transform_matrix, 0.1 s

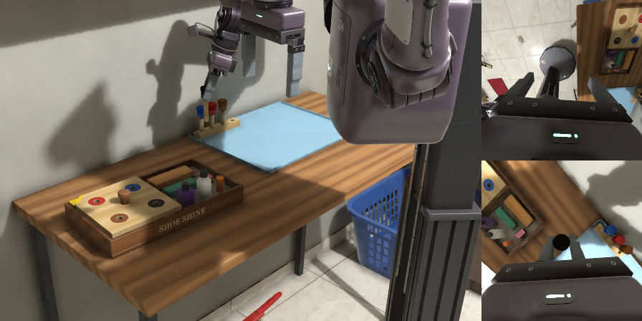R 382 -411 198, 34 2 -94, 7 -100 0, 29. L 271 130 418, 0 0 -100, 52 -85 0, 110. Base. Camera 366 1067 734, -5 -89 -44, -100 5 1
right matrix: 0.938 0.069 0.340 0.382 0.065 -0.998 0.022 -0.411 0.341 0.001 -0.940 0.198; gripper: 0.029
left matrix: 0.852 0.523 -0.001 0.271 0.523 -0.852 -0.001 0.130 -0.001 0.000 -1.000 0.418; gripper: 0.110
base: 0.000 0.000 0.000

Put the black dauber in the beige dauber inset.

right matrix: 0.936 0.095 0.338 0.399 0.089 -0.995 0.032 -0.361 0.340 0.000 -0.940 0.195; gripper: 0.024
left matrix: 0.852 0.523 -0.002 0.272 0.523 -0.852 -0.002 0.130 -0.003 0.001 -1.000 0.418
